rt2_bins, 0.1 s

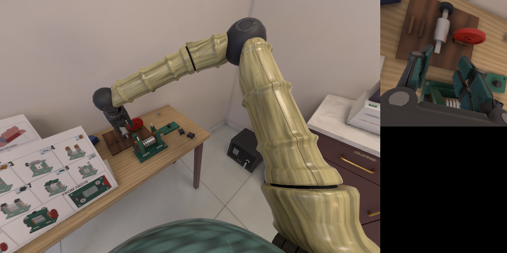R 705 202 935, 46 11 -88, 43 -89 11, 48. Camera 133 -20 1360, 74 -17 -65, -23 -97 0

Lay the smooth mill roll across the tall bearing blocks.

0 139 137 123 119 137 126 146
